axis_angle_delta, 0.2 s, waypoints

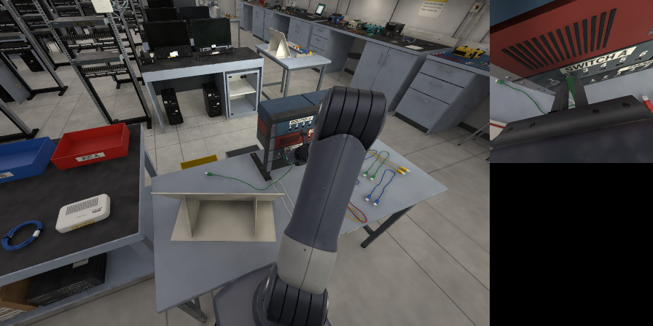R 547 -277 161, 71 -1 -71, 0 -100 1, 13. Base. Head -20 45. Camera 18 124 753, 66 -24 -71, -34 -94 0

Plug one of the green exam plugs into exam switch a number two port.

position: -0.2 0.1 0.0; rotation: 0.80 0.60 -0.06 0.4; gripper: 2.1
base: 0.0 0.0 0.0
head: 0.2 0.0
